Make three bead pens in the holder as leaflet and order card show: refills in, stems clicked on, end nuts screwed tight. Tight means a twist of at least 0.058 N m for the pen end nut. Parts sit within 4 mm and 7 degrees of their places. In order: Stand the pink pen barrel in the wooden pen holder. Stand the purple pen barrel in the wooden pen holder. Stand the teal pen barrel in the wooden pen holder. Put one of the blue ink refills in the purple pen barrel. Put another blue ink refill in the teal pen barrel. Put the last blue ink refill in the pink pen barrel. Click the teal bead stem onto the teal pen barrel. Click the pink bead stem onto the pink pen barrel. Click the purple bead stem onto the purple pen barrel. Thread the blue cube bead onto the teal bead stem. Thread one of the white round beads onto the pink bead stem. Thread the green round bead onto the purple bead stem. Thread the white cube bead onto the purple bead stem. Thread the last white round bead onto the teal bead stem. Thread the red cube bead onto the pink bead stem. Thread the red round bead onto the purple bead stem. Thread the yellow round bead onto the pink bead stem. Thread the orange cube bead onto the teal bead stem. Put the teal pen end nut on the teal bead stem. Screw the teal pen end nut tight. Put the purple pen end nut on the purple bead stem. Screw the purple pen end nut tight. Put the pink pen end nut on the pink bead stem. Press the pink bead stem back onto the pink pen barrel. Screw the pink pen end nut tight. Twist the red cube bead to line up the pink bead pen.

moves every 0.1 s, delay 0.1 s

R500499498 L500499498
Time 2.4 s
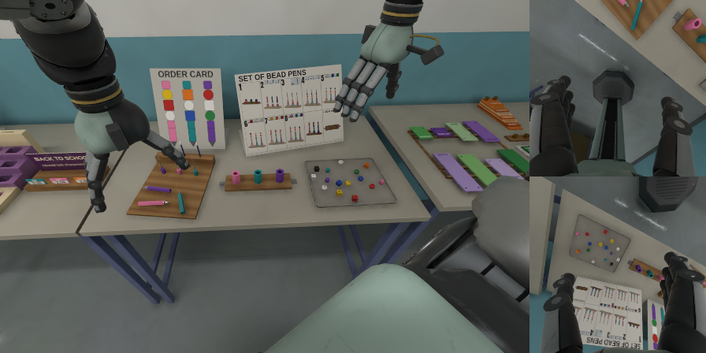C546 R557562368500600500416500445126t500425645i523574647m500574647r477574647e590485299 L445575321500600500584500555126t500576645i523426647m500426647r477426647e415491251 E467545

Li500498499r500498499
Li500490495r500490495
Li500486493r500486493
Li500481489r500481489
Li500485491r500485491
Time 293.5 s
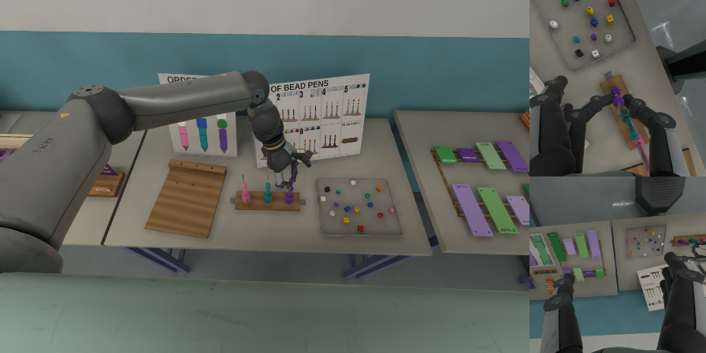C559 R628557312499600500400499504126t500425645i523574647m500574647r477574647e613480237 L518651337535591479451499413009t500515645i523422645m500489646r477423645e428570321 E502559

L457463494501499497500t500496499i500497498r500497498e452470493
L449472495501499497500i500496498m500507498r500496498
L445482496501499497500i500496498m500506498
L443495498500499498500i500496498r500497498
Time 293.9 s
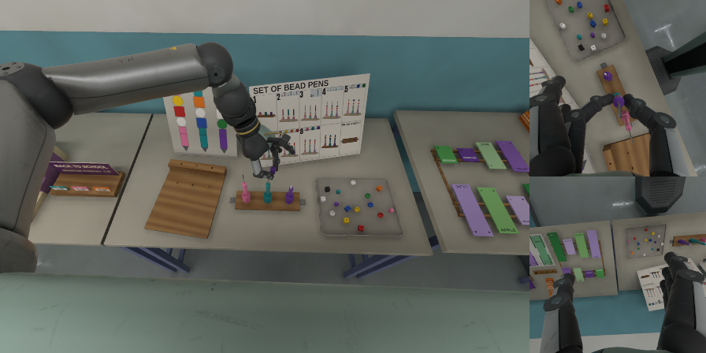C559 R628557312500600500400500504126t500425645i523574647m500574647r477574647e614480237 L502635336539590482452503412010t500516645i523419644m500488646r477419644e408558318 E502559

L444506500500500498500r500497499
L446517501501500499500i500498499r500497499
L447525501501500499500i500498499r500498499e469504476
L451532501
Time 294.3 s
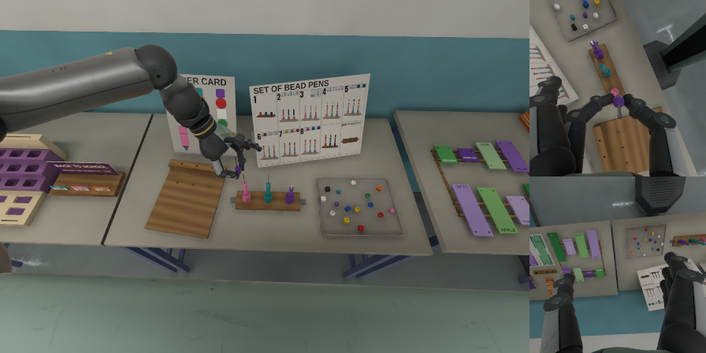C559 R628557312500600500400500504126t500425645i523574647m500574647r477574647e614480237 L478637336541590484453506412010t500516645i523416642m500488646r477415642e389559306 E502559

L454536501501501500500
L459540500
L462544500501501501500
L469544500501501500500
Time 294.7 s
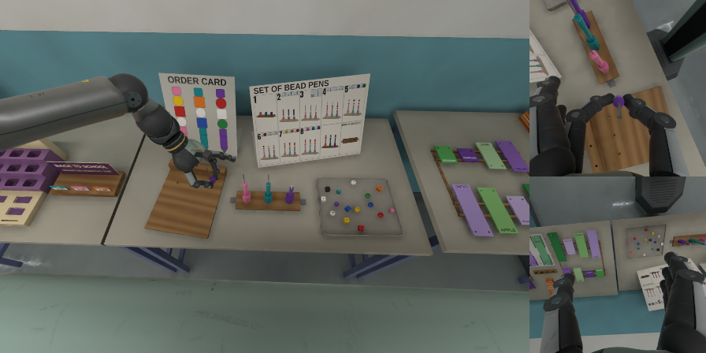C559 R628557312500600500400500504126t500425645i523574647m500574647r477574647e614481237 L457652336541590484452506413010t500516645i523415641m500488646r477414641e380563297 E502559

L474543500501501500500
L482539500
L490534499
L496527499
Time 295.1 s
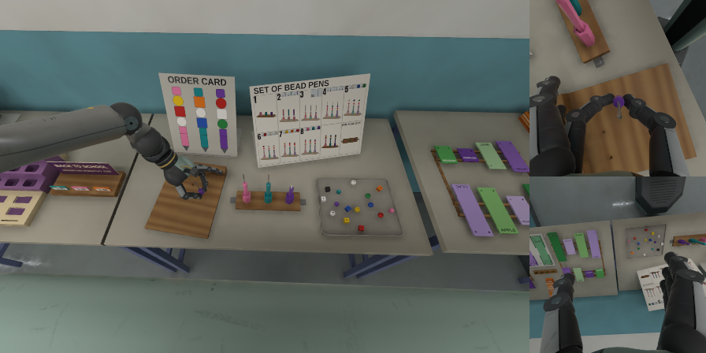C559 R628557312500600500400500504126t500425645i523574647m500574647r477574647e614480237 L447669336541590483450506413010t500516645i523415641m500488646r477414641e379570295 E502559

L499520499
L500511499501500500500
hold
hold
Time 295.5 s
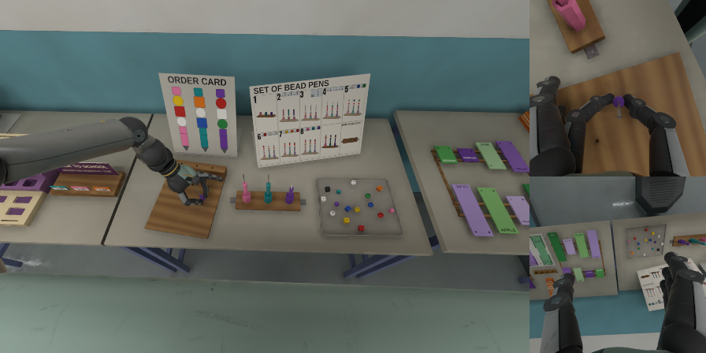C559 R628557312500600500400500504126t500425645i523574647m500574647r477574647e614480237 L445681336541590483450506413010t500516645i523415641m500488646r477414641e382575295 E502559

L500499499
hold
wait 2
L501499500
hold
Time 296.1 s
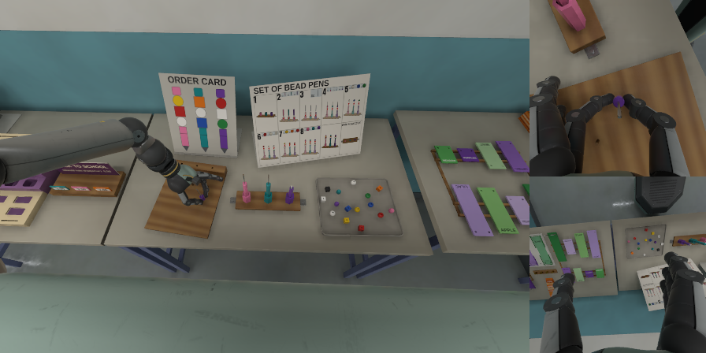C559 R628557312500600500400500504126t500425645i523574647m500574647r477574647e614480237 L445681336541590484450507414010t500516645i523415641m500488646r477414641e382574295 E502559

hold
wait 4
L500504498499500501500
L500508498498500502500
L500508499498500502500
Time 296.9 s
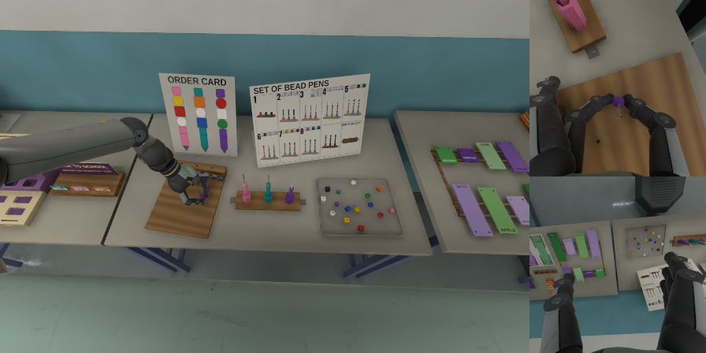C559 R628557312500600500400500504126t500425645i523574647m500574647r477574647e614480237 L445681336540590483450506413010t500516645i523415641m500488646r477414641e382575296 E502559

L499506499
L499503499499500501500
L499500499
hold
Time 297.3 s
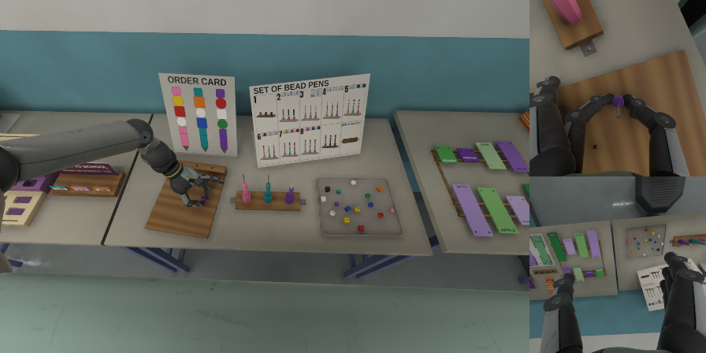C559 R628557312500600500400500504126t500425645i523574647m500574647r477574647e614480237 L445684336539590481450503413010t500516645i523415641m500488646r477414641e385576298 E502559

hold
L500500499
L500501499
L500499499
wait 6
L499501499
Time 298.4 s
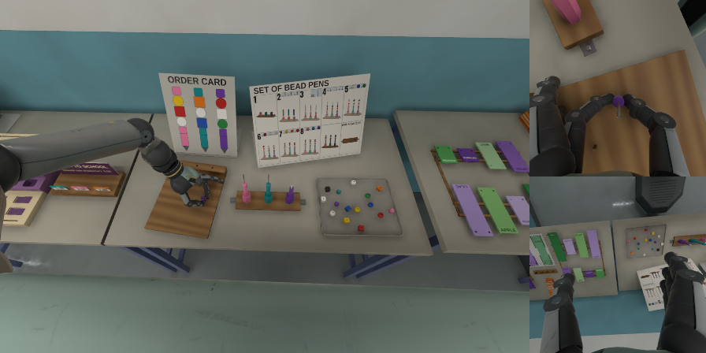C559 R628557312500600500400500504126t500425645i523574647m500574647r477574647e614480237 L445684336538590481450503413010t500516645i523415641m500488646r477414641e385576298 E502559

L499502499
hold
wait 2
L499500500
hold
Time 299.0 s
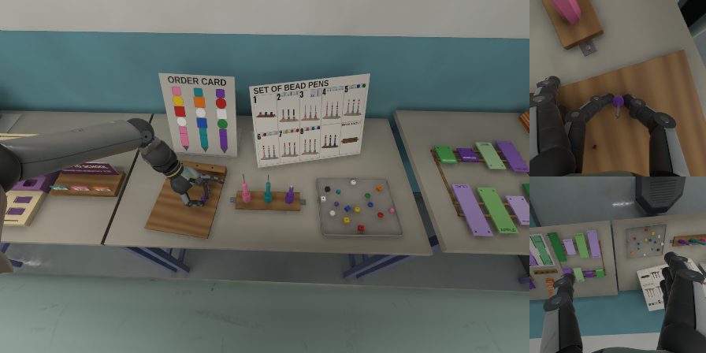C559 R628557312500600500400500504126t500425645i523574647m500574647r477574647e614481238 L445684336538590481450503413010t500515645i523415641m500488646r477414641e385576298 E502559

L500500499
hold
L499499499
hold
hold
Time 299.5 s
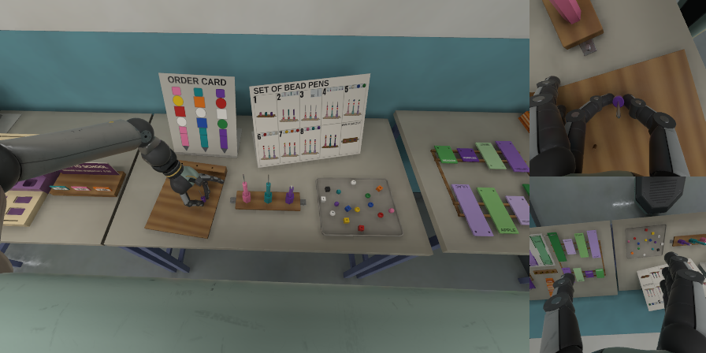C559 R628557312500600500400500504126t500425645i523574647m500574647r477574647e614480237 L445684336538590481450503413010t500516645i523415641m500488646r477414641e385576298 E502559

hold
Lt500497499m500504498
Lt500499500m500501500
Lt500501500m500499500
hold
L500500499t500502500
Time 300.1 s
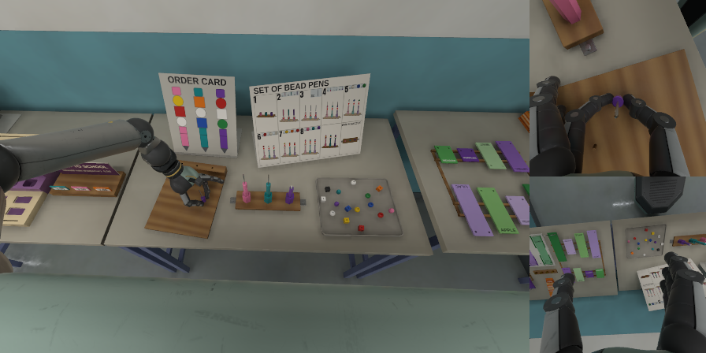C559 R628557312500600500400500504126t500425645i523574647m500574647r477574647e614480237 L445684336538590481450503413011t500516645i523415641m500487647r477414641e385576298 E502559

Lm500499500
Lt500504500m500497500
Lt500509500i500494496m500492500r500494496
Lt500511500i500489493m500492500r500489493
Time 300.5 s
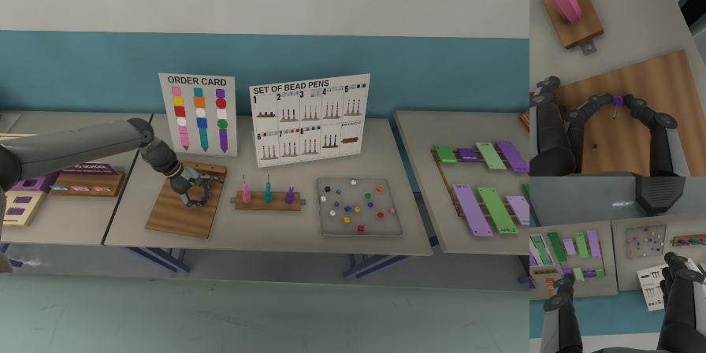C559 R628557312500600500400500504126t500425645i523574647m500574647r477574647e614480237 L445684336538590481450503413016t500518645i523414641m500484647r477414641e385576298 E502559

Lt500511500i500487491r500488492
Lr500490493
Lt500506500i500493495r500493495
hold
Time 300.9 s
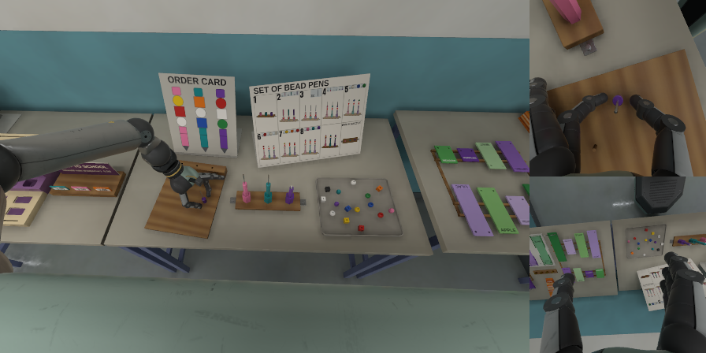C559 R628557312500600500400500504126t500425645i523574647m500574647r477574647e614480237 L445684336538590481450503413032t500527644i523401632m500478647r477400632e385576298 E502559

Lt500502500i500497498
Lr500497497
Lt500500501
Lt500499501
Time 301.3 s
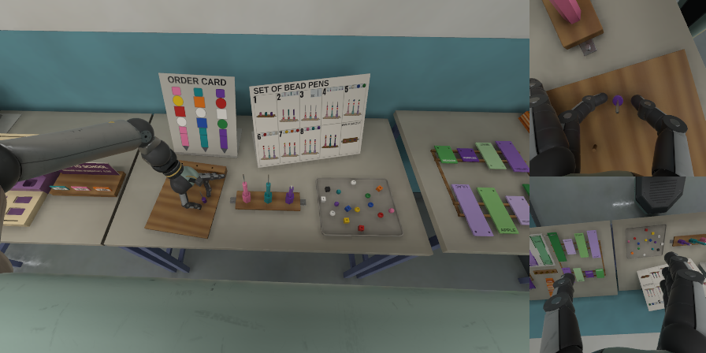C559 R628557312500600500400500504126t500425645i523574647m500574647r477574647e614480237 L445684336538590481450503413034t500529644i523398630m500477647r477400631e385576298 E502559

Lt500498501i500499499
hold
Lt500498500i500498498
L500500499501500501500t500497500
L501499499506500504500t500497500
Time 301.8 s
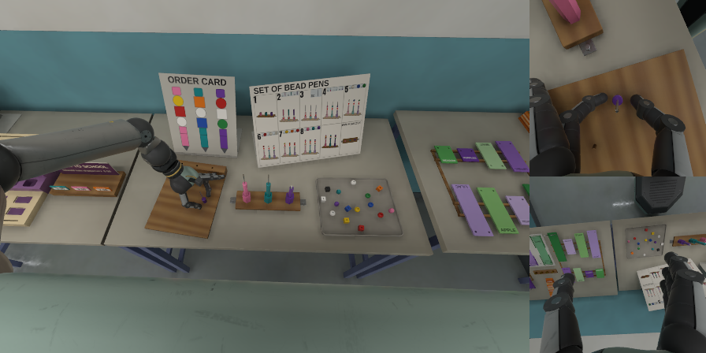C559 R628557312500600500400500504126t500425645i523574647m500574647r477574647e614480237 L445684336538590481450503413033t500528645i523399631m500477647r477400631e385576298 E502559

L501498498511499507500t500497500
L500497498512499507500t500496500
L500497499509499505500
L500498499505500502500
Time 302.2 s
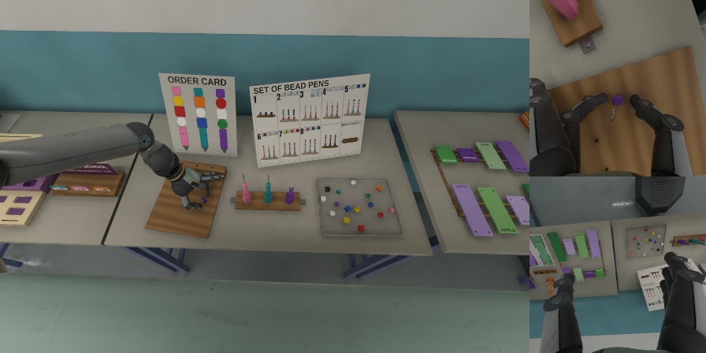C559 R628557312500600500400500504126t500425645i523574647m500574647r477574647e614480237 L445683336530595492450509414031t500526645i523399631m500477647r477400631e381575295 E502559

hold
L500499499500500500500t500500499
L500499499t500501500
hold
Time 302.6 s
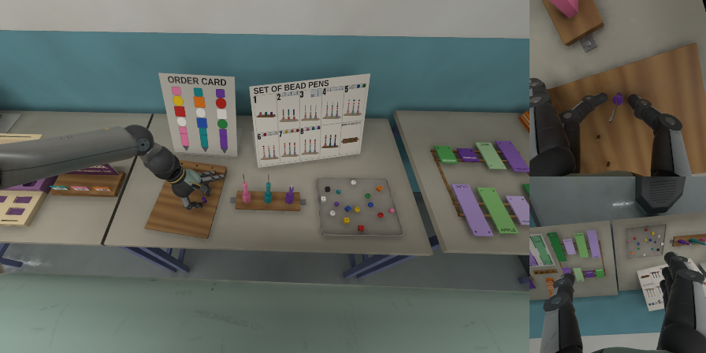C559 R628557312500600500400500504126t500425645i523574647m500574647r477574647e614480237 L445683336528596496450511414029t500524645i523399631m500477647r477400631e380575294 E502559

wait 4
L499500500
hold
L499499499
hold
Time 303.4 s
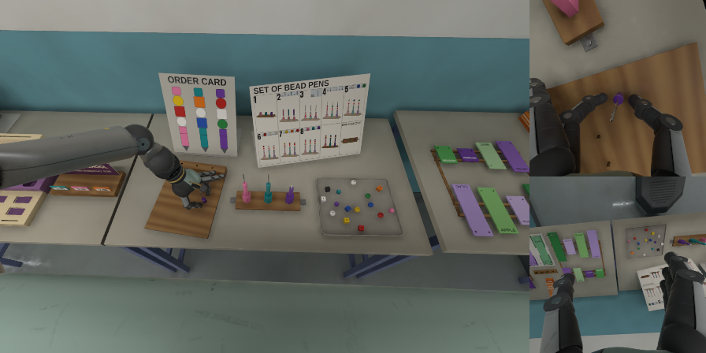C559 R628557312500600500400500504126t500425645i523574647m500574647r477574647e614480237 L445683336528596496450511414030t500525645i523399631m500477647r477400631e380575294 E502559

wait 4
Lt500496500i500498498m500503500
Lt500494500m500505500
Lm500505500
Lt500494500i500498498m500505500
Lt500494500m500505500
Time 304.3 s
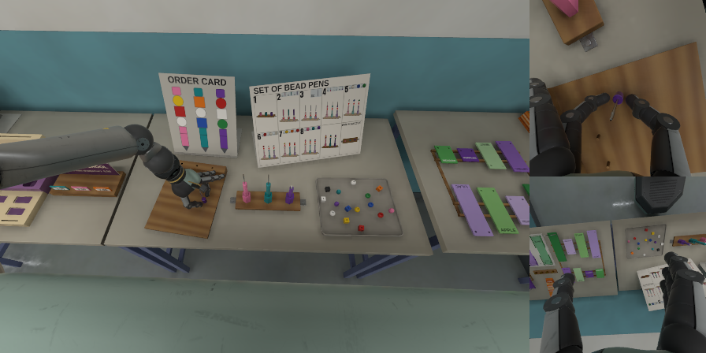C559 R628557312500600500400500504126t500425645i523574647m500574647r477574647e614480237 L445683336528596496450511414021t500520645i523399631m500481647r477400631e380575294 E502559

Lt500494500m500505500
Lt500494500m500505500
Lt500498499m500502499r500498498
Lt500490495i500499499m500515493r500499499
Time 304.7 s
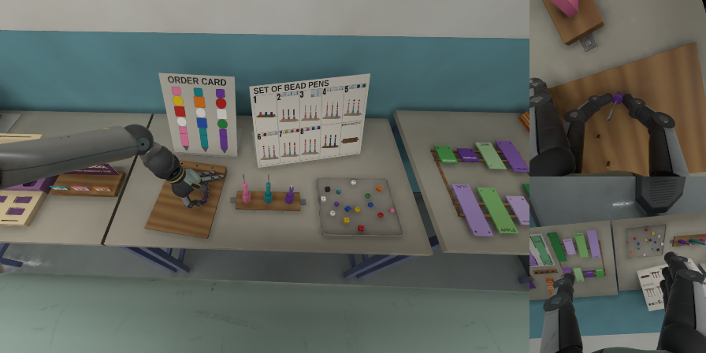C559 R628557312500600500400500504126t500425645i523574647m500574647r477574647e614480237 L445683336528596496450511414012t500515646i523400632m500485647r477400631e380575294 E502559

Lt500482491i500502502m500528485r500502502
Lt500476487i500505504m500535479r500505504
Li500507505r500506505
Li500507505r500506505
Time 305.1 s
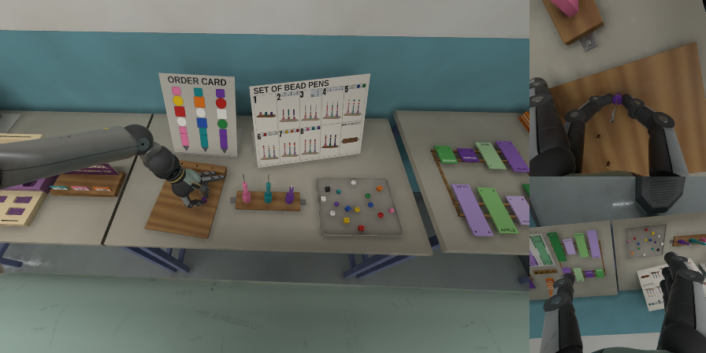C559 R628557312500600500400500504126t500425645i523574647m500574647r477574647e614480237 L445683336528596496450511414008t500513644i523403634m500487646r477403634e380575294 E502559

Li500507505r500505504
Li500507504r500504503
hold
hold
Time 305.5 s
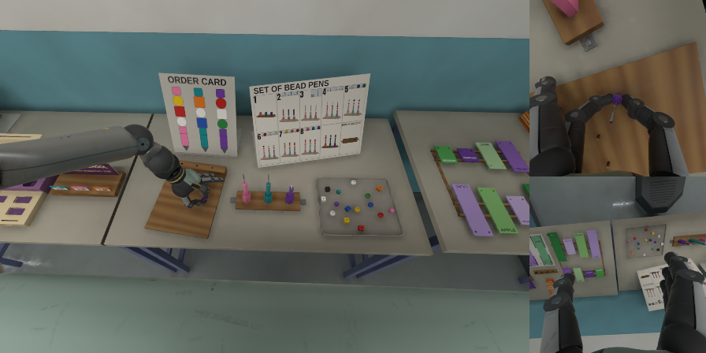C559 R628557312500600500400500504126t500425645i523574647m500574647r477574647e614480237 L445683336528596496450511414008t500513644i523412640m500487646r477409639e380575294 E502559

Li500505503r500501501
Li500506503
hold
hold
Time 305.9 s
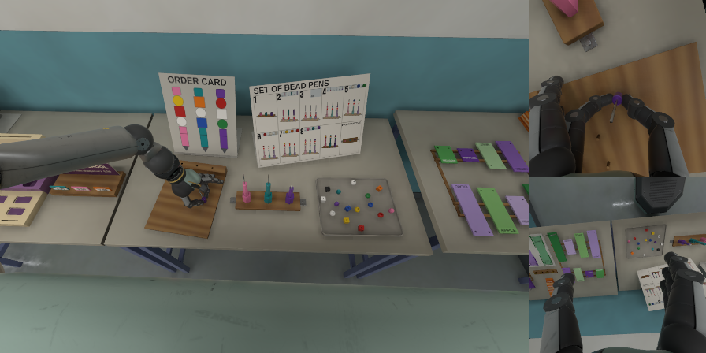C559 R628557312500600500400500504126t500425645i523574647m500574647r477574647e614480237 L445683336528596496450511414008t500513644i523419644m500487646r477411640e380575294 E502559

L500487499i500503501
L502473500
L510462505499499500500
L521457510498498500500
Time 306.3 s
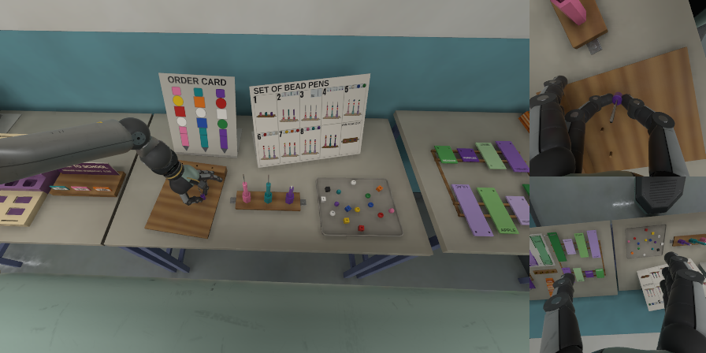C559 R628557312500600500400500504126t500425645i523574647m500574647r477574647e614480237 L446676336528596496450511414008t500513644i523422645m500487646r477411640e379572293 E502559

L532458516497497499500e518485524
L540463520496497499500
L545467521496496500500
L547470521496496500500
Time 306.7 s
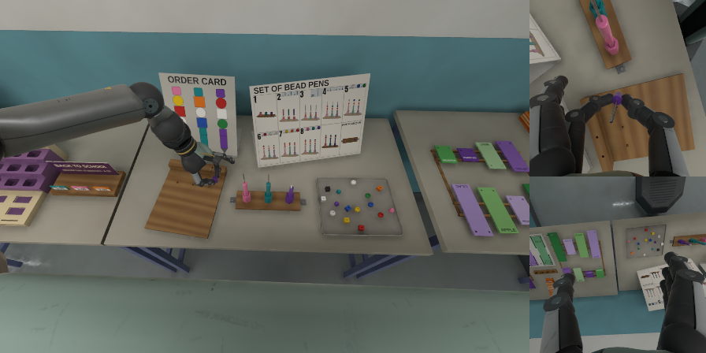C559 R628557312500600500400500504126t500425645i523574647m500574647r477574647e614480237 L460658345530595494455508411008t500513644i523423645m500487646r477411640e385566302 E502559

L550471519497497499500
L550473514498497499500
L553474510499496500500e543487524
L553477504500496501500e543480522
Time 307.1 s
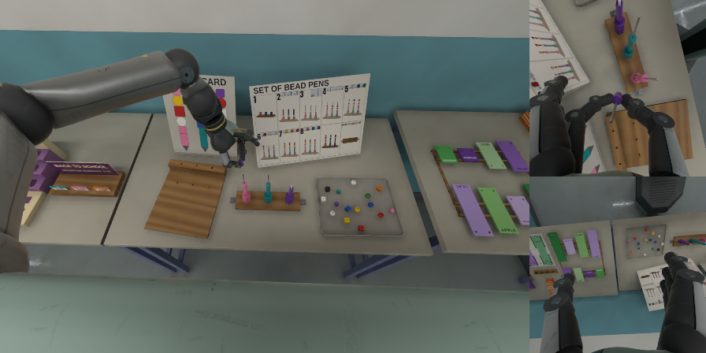C559 R628557312500600500400500504126t500425645i523574647m500574647r477574647e614480237 L483646352531595491460504409008t500513644i523423645m500487646r477411640e402563314 E502559

L554481494502497501500e539484517
L554487484503497501500
L547498474504497501500
L538508468505498501500
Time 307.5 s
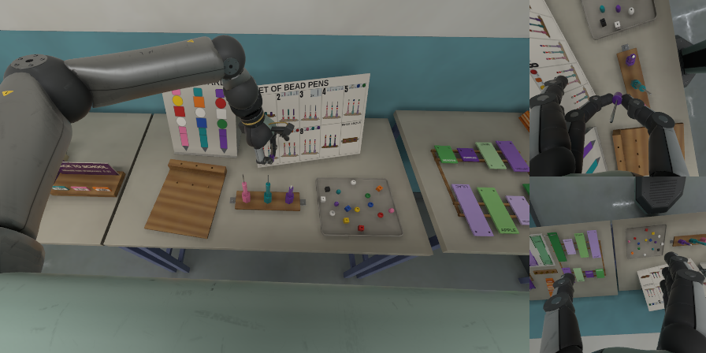C559 R628557312500600500400500504126t500425645i523574647m500574647r477574647e614480237 L504640351530595494464506407008t500513644i523423645m500487646r477411640e418558321 E502559

L526519470504498501500
L515525478
L506525488501499500500
L501520495
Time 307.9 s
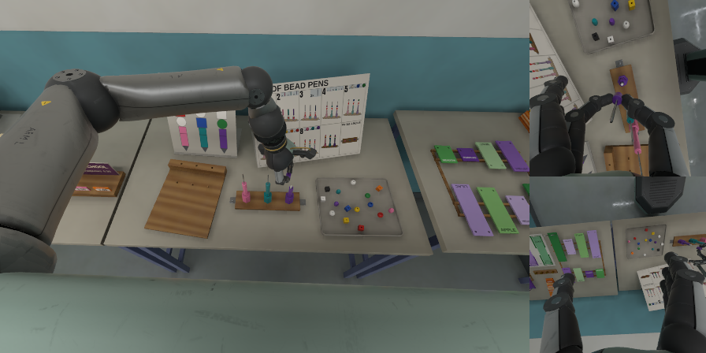C559 R628557312500600500400500504126t500425645i523574647m500574647r477574647e613480237 L516647339528596500466510406008t500513644i523423645m500487646r477411640e427564323 E502559

L500511498
hold
L499499499
hold
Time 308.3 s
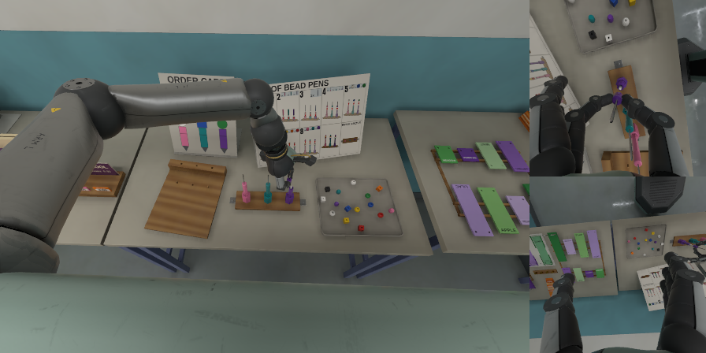C559 R628557312500600500400500504126t500425645i523574647m500574647r477574647e614480237 L517653338528596500467510406008t500513644i523423645m500487646r477411640e428567322 E502559

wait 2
L498499499
L497499499
L498499499
hold
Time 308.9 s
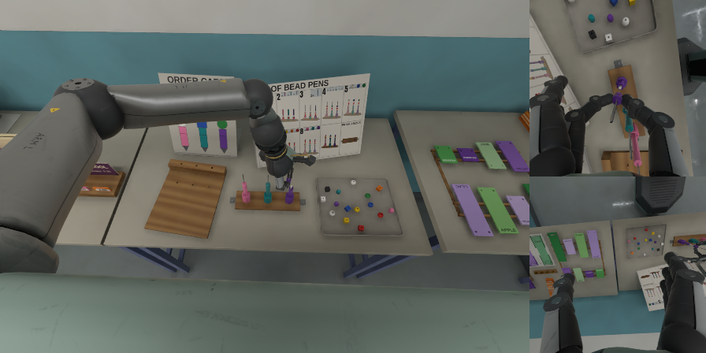C559 R628557312500600500400500504126t500425645i523574647m500574647r477574647e614480237 L517653338528596501467510406008t500513644i523423645m500487646r477411640e427567322 E502559

hold
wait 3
L500500499
L501501498
L502503497
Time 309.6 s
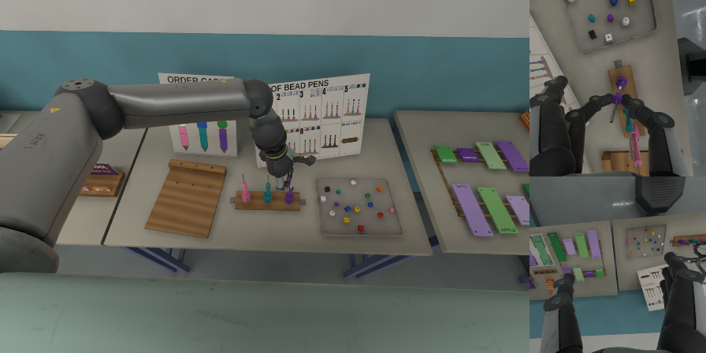C559 R628557312500600500400500504126t500425645i523574647m500574647r477574647e614480237 L517653338528596501467510406008t500513644i523423645m500487646r477411640e427568322 E502559

L503503497
L503503498
L503502498
L503502497
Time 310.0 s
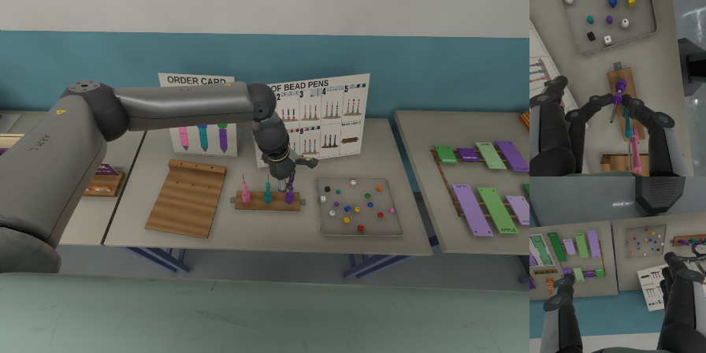C559 R628557312500600500400500504126t500425645i523574647m500574647r477574647e614480237 L519655338528596500467510406008t500513644i523423645m500487646r477411640e429569322 E502559

L501503498
L499504499
L499504499
L500505498
